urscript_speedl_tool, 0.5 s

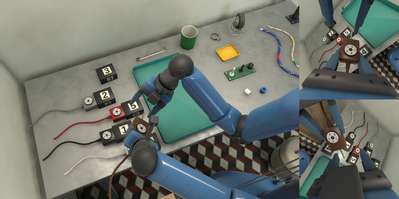R -30 806 405, -53 83 -17, -79 -41 45, 67. L -43 827 314, -14 78 62, 82 43 -36, 55. Camera 1033, 0 88 48, 100 0 0

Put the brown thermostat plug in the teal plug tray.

speedl(in_tool([0.046, -0.057, -0.007, 0.01, -0.03, -0.16]), a=5) # right
rq_move(74) # right
speedl(in_tool([0.000, 0.000, 0.000, 0.00, 0.00, 0.00]), a=5) # left
rq_move(134) # left
